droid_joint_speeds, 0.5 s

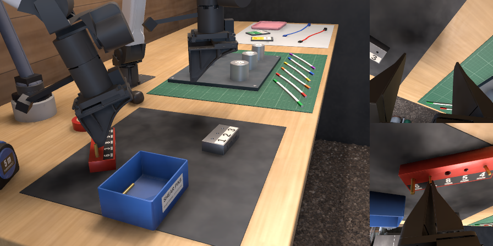R joints 39 4 118 38 89 -1, 308 -102 892, 25 22 -94, -64 76 0, 2. L joints 19 18 85 75 91 50, 364 159 961, 3 0 -100, -51 86 -1, 75. Camera 751 -533 1190, -47 78 -41, 87 50 -3

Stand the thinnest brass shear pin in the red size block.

[0.00, 0.01, 0.02, -0.03, 0.00, 0.00, 0.77, 0.00, 0.00, 0.00, 0.00, 0.00, 0.00, 0.00]
